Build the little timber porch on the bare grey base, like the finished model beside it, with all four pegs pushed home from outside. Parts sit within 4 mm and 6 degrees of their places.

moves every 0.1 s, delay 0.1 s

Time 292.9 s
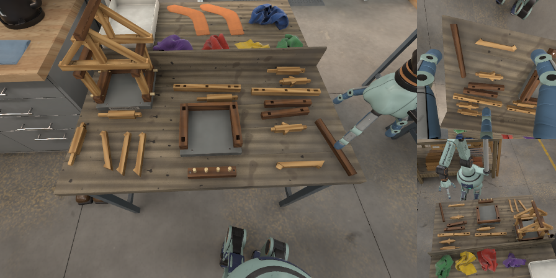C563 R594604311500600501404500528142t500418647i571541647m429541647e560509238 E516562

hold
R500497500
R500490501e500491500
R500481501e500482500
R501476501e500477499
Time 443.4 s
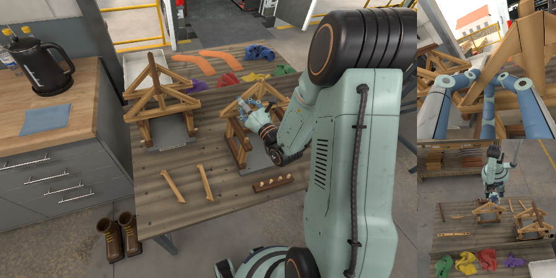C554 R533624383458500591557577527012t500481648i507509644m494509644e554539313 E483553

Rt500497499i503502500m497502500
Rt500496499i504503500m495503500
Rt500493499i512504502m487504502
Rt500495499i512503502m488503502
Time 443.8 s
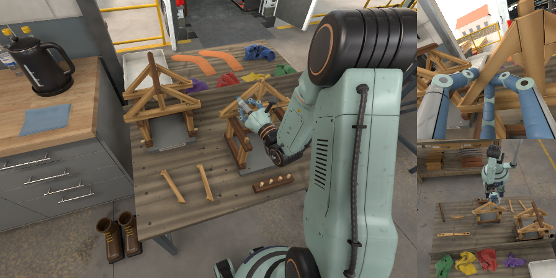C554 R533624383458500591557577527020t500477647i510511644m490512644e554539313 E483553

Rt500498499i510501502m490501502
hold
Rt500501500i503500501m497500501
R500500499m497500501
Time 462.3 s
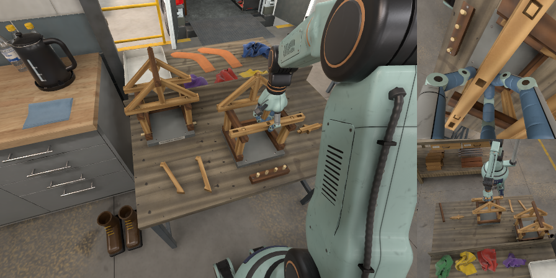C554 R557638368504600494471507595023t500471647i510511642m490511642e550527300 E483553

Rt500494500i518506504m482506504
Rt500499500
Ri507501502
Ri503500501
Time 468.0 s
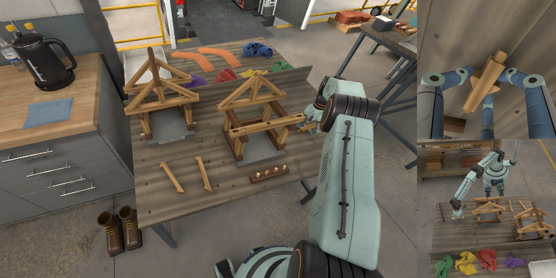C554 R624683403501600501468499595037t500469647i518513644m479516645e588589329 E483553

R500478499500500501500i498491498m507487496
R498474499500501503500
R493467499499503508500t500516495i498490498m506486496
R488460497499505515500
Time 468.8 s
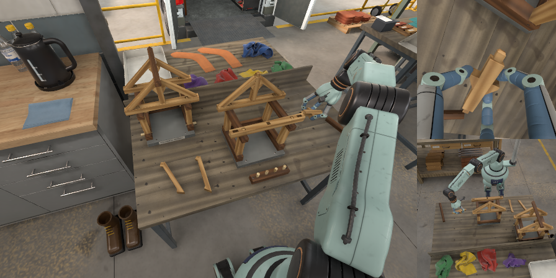C554 R613649401462592505485489598038t500468647i518512644m479514645e594577324 E483553

R478443497503513529500i501491499m504486496
R479444498504514528500
R479443498505516528500
R480445498505517527500
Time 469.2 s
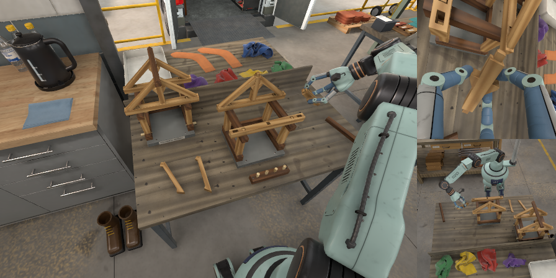C554 R602624400431569521512482598038t500468647i519512645m478514645e597565317 E483553

R481451497506517524500i502490498m504487496
R481459496506517522500
R482468494505517519500
R482477492505516516500
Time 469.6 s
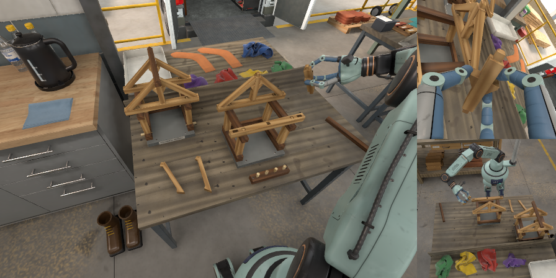C554 R593604399421541546543483589038t500467647i519512644m479514645e592547308 E483553

R481484491505516515500
R482489490505517514500
R482492488505518513500
R483493486505518512500
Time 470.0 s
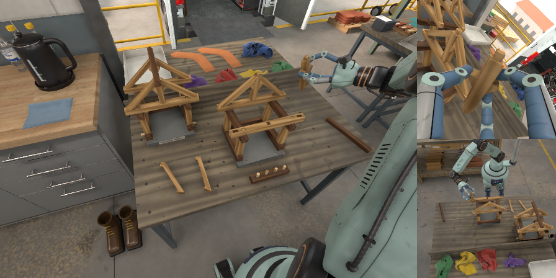C554 R586598395430520568567488573038t500467647i519512644m479514645e584535300 E483553

R483496483505519511500
R483499481505520510500
R484503480504519508500
R485507479503517507500
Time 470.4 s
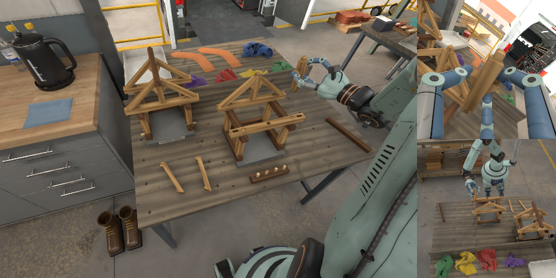C554 R579597388451504587587495549038t500467647i519512644m479514645e575526293 E483553

R488508481502514505500
R489508485502510503500
R489508488501505502500
R489506492500502501500
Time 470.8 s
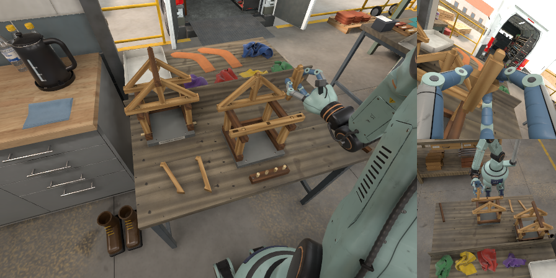C554 R574600381466500594594499534038t500467647i519512644m479514645e570524291 E483553

R493503496
hold
R500500500
hold
hold
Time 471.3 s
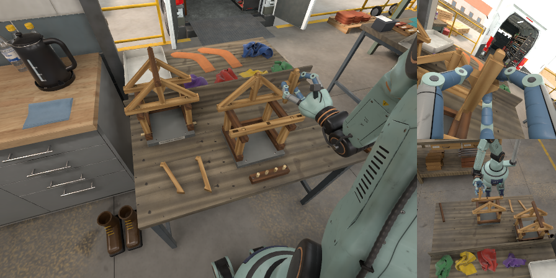C554 R572601380466500594594500534038t500467647i519512644m479514645e569524292 E483553

B498505500
B494512500
B489520500
B486526500
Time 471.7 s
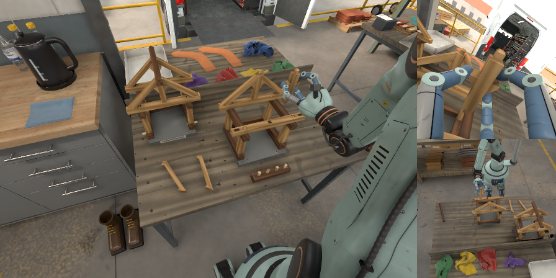C554 R572602380466500594594500534038t500467647i519512644m479514645e569524291 E483553

B485529500
B486528500
B488524500
B491517500
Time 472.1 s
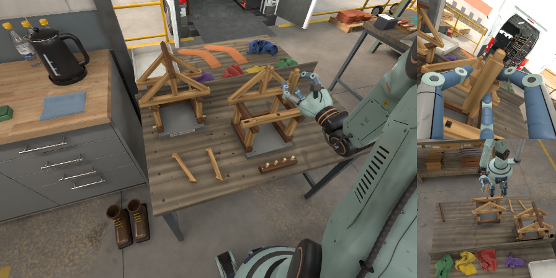C553 R572601380466500594594500534038t500467647i519512644m479514645e570524292 E483553

B495509500
hold
hold
hold
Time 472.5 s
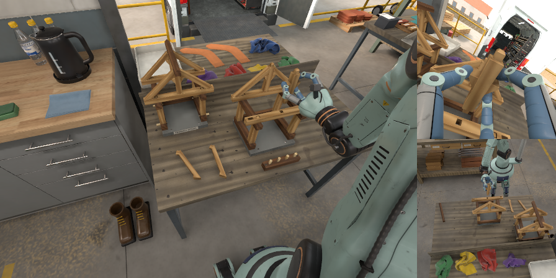C554 R572601380466500594594500534038t500467647i519512644m479514645e569524291 E483553

hold
hold
hold
hold
R502503501
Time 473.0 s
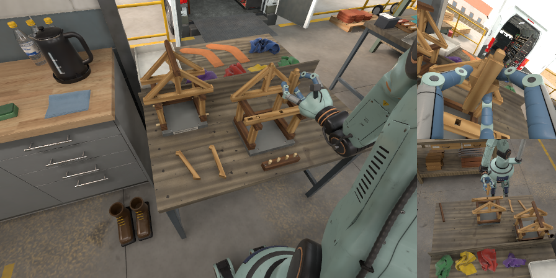C554 R572601380466500594594500534038t500467647i519512644m479514645e569524291 E483553

R503507502
R502511502
R501513501
R500513500t500519493i501491499
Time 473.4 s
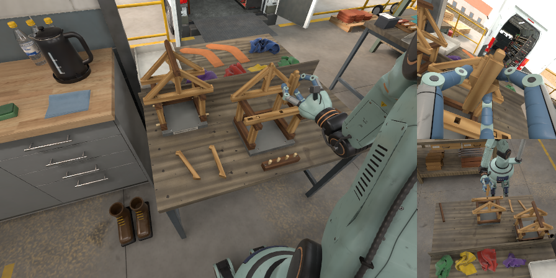C554 R573605381466500594594500534038t500467647i519512644m479514645e572526295 E483553

R500512500
R500508500
hold
hold
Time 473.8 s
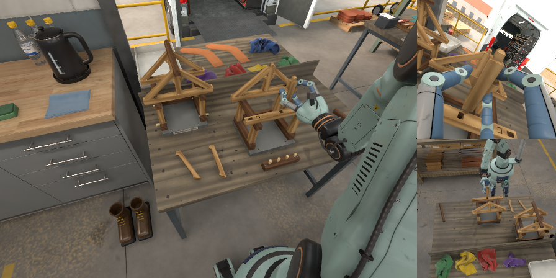C554 R573609381466500594594500534038t500467647i519512645m479514645e573529298 E483553

hold
R501503499499500503500
R502507499498499505500
R502507500498499503500
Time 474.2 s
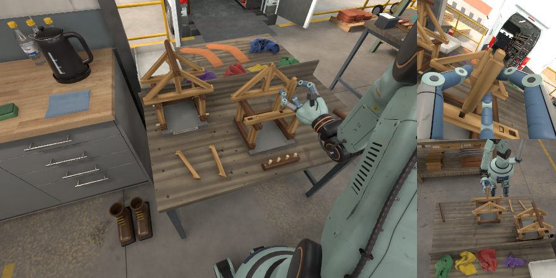C554 R574610380466500594594504534038t500467647i519512645m479514645e574530299 E483553

R501505500
R499504500
R499504500
R500506500
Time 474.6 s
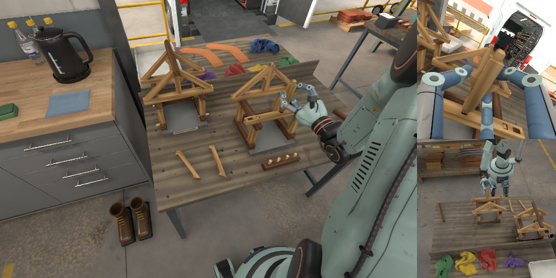C554 R574613380465500594594505535038t500467647i519512645m479514645e575531300 E483553

R500508500
R500509500
R500508500
R500506500
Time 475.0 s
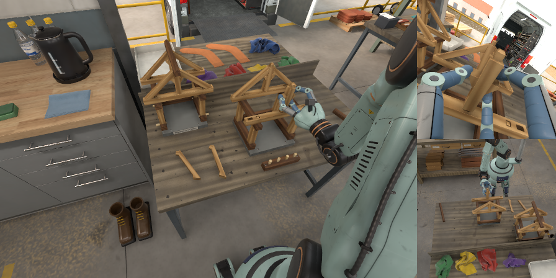C554 R574616380465500594594505535038t500467647i519512645m479514645e577534302 E483553

R500504500
hold
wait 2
Rt500510497i500496500m503495499
Rt500501500i500500501m501500500
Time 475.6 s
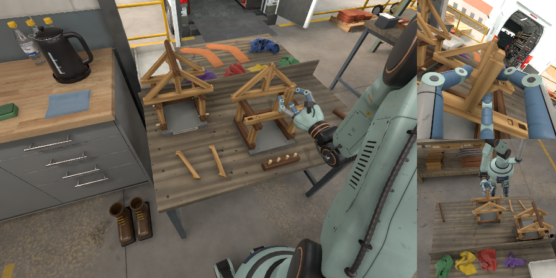C554 R574617380465500594594505535038t500467647i519512645m479514645e577534303 E483553

Rt500498500i502501500m498501500
Rt500496500i504501500m496501500
Rt500491499i513506500m489504500
Rt500491499i514507501m487505501
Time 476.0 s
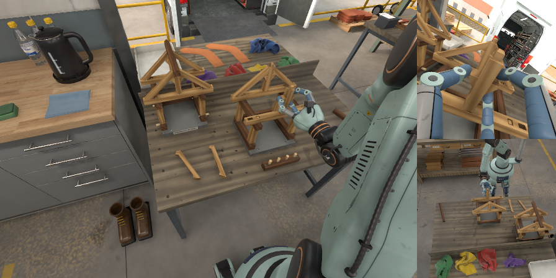C554 R574617380465500594594505535044t500464647i521514645m476516645e577534303 E483553

R500501500t500497499m491504501
hold
R502500496t500503500
R505499488
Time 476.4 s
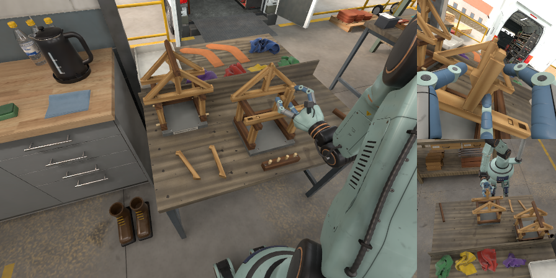C554 R574617380465500594594505535064t500459646i534520646m466520646e577534303 E483553

R506499483500499501500
R506500482499499502500
R505499484497496503500
R504496484495493505500
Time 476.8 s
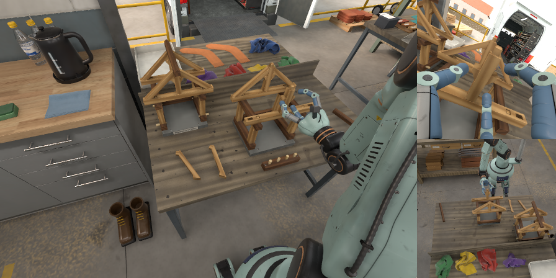C554 R576617373464501593593507536063t500460646i534520646m466520646e581533300 E483553

R502492483492489507500
R498486481489485510500
R492483480485482511500
R485482482481480511500
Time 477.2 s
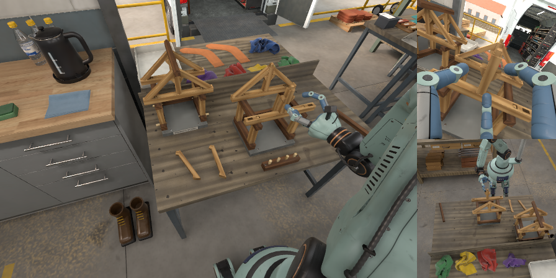C554 R576613365447508584583524550063t500460646i534520646m466520646e581527291 E483553

R479483485478479510500
R474487489476479508500
R471491493474479505500
R468494496473479502500
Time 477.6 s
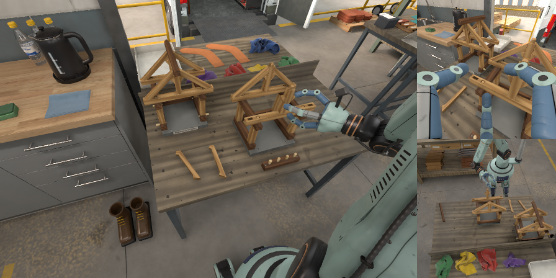C554 R565607358422524558561553559063t500460646i534520646m466520646e575522287 E483553

R466497498472481499500
R466498499472483495500
R465499499473484491500
R463501500474485488500
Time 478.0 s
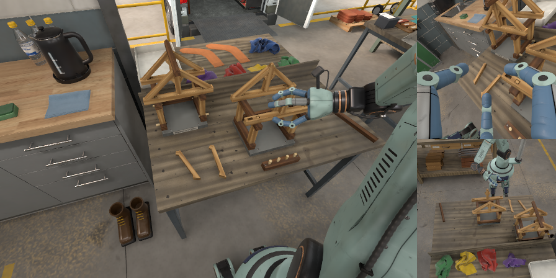C554 R550606356413545520549574546064t500460646i534520646m466520646e567522289 E483553

R461505501475487483500
R462512501477489479500
R463521502481491476500
R465532505485493472500
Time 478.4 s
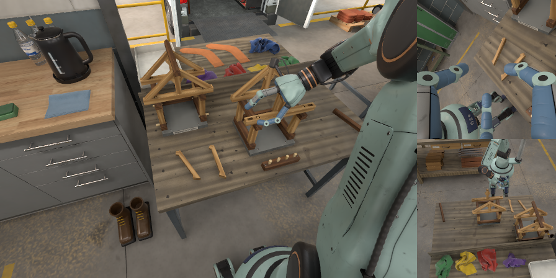C554 R534611355429568483563572529064t500460646i534520646m466520646e557524295 E483553

R468542506491495470500
R471550507498497469500
R475554507503499471500
R478556506508501475500
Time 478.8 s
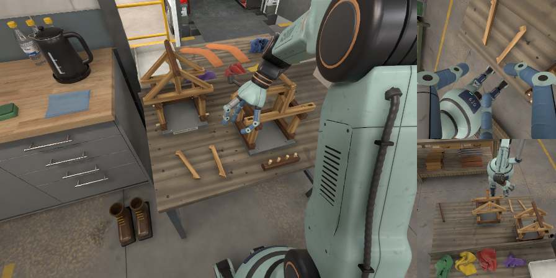C554 R521631357467590471587541528064t500460646i534520646m466520646e544530303 E483553

R481557506512502480500
R484556506515502484500
R487552505514502489500
R490546503512502493500
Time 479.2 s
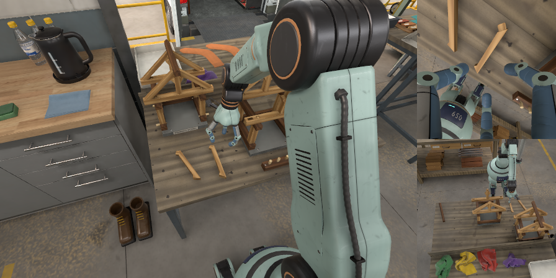C554 R513656361494599488595509529064t500460646i534520646m466520646e533536308 E483553

R494538502510501496500
R497528501507501498500
R499516500
R500507500
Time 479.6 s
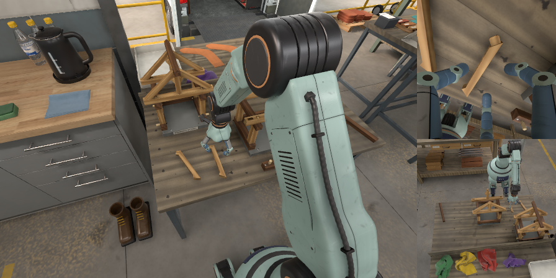C554 R511671363499600500596500528064t500460646i534520646m466520646e529541312 E483553

hold
hold
R501500499
R501504499t500510500i492495500m508495500
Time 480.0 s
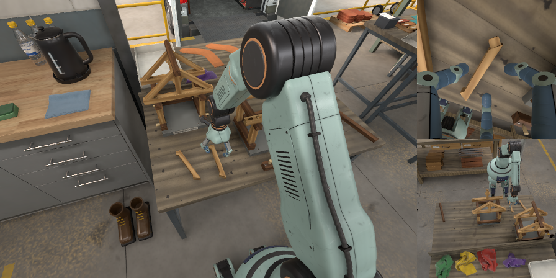C554 R511672363499600500596501528064t500460646i534520646m466520646e529541312 E483553

R501509499t500504500i496497500m504497500
R501514499t500503500
R501516499500499499500t500504500i497498500m503498500
R500514500
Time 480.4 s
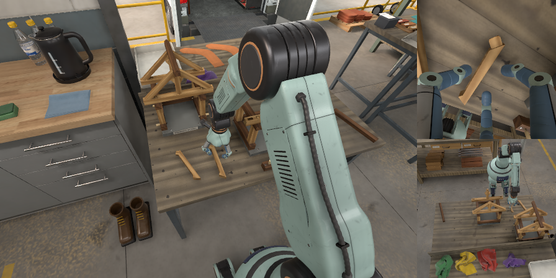C554 R511677362500600500596500529052t500466647i530517646m471517646e528545314 E483553

R500511500i496498500m504498500
R500510500t500503499i496498499m504498499
R500509500t500508498i490494497m510494497
R500509500t500503499i498499499m502498499
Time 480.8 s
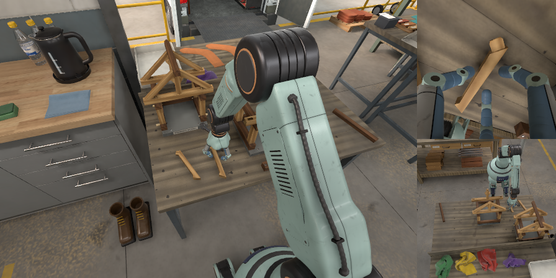C554 R511682362500600500596500529039t500472646i524514645m476514645e527548316 E483553

R500509500t500506498i493496498m507496498
R500507500t500495501i505503502m495503502
R500504500
R500501500t500495502i505503502
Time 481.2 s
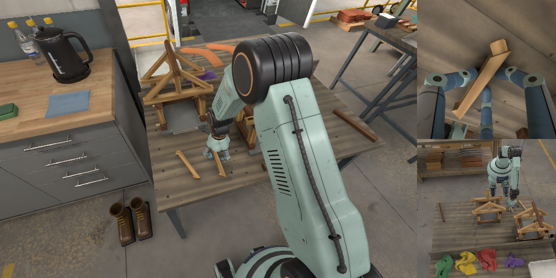C554 R511685362500600500596500529039t500472646i524514646m477514646e527550318 E483553

hold
hold
Rt500511500i490494500m510494500
Rt500512500
Rt500512500i490494500m510494500
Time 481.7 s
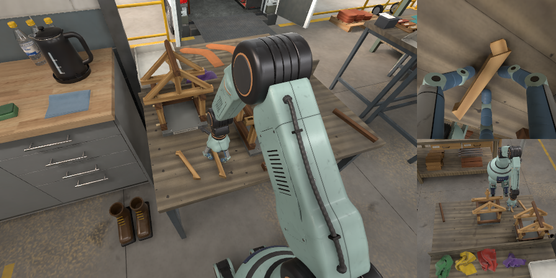C554 R511685362500600500596500529034t500476647i522512647m478513647e527550318 E483553

Rt500504500i497498500m503498500
Rt500505497i495496497m505497497
Rt500509494i490492493m510493493
Rt500512493i487490491m513491491
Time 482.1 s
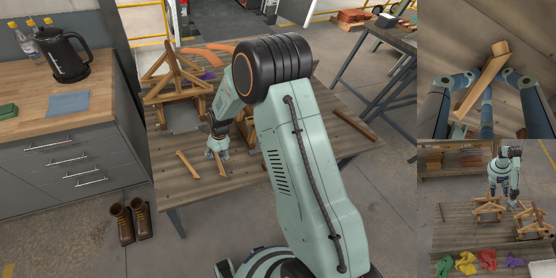C554 R511685362500600500596500529022t500480647i515510646m485510646e527550318 E483553

Rt500512494i490491494m509491494
R500496500t500514494i491492495m508492495
R500488500m507492496
R500481500
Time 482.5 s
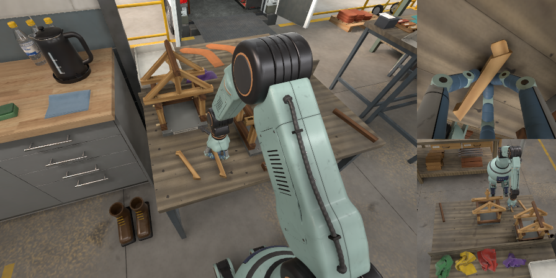C554 R511684362500600501596500529013t500480646i508509643m492509642e527548317 E483553

R500477500498499498500
R501473500496498495500
R501466501494497491500
R502460501493497487500
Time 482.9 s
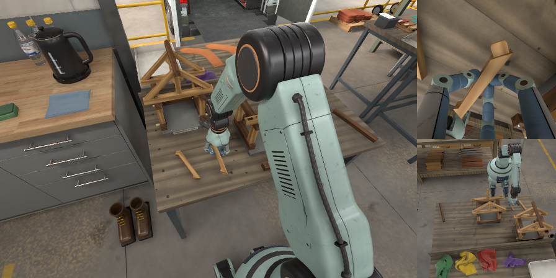C554 R511673362505600497595496531012t500480646i507509643m493509643e527542312 E483553

R502455501492496484500
R503453501493495480500
R504453502495496476500i496491496m504491496
R506453503498496472500
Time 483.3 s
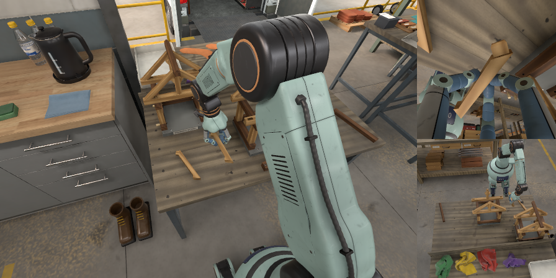C554 R513655362527596489590479537012t500480646i507509643m493509643e524540309 E483553

R509454504501495469500
R513459507506495468500
R518467511510495468500
R522475513514495469500
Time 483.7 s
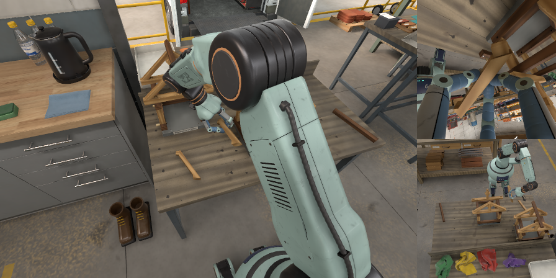C554 R520633365570571496567437540012t500480646i507509643m493509642e515542306 E483553

R523481515517494471500
R524485516519494473500
R523488516519494477500i497490496m504491496
R519493515517494482500
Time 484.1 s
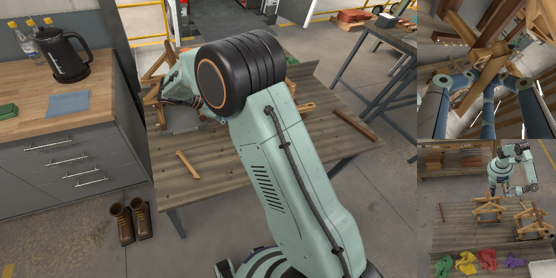C554 R531623372592536515532408523012t500480646i507509643m493509642e512546308 E483553

R514501513514494486500
R509508509511495489500
R505514505509496492500
R502514502506498495500
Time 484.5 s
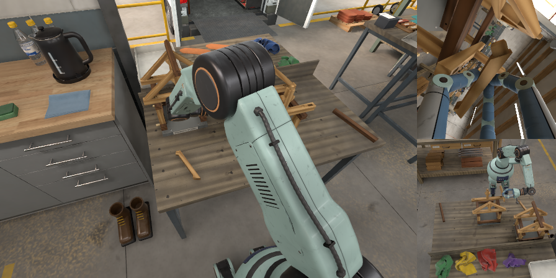C554 R536623377595515526513401507012t500480646i507508643m493508642e511551311 E483553

R501507501503499498500m503490496
R500502500
hold
Ri498490497
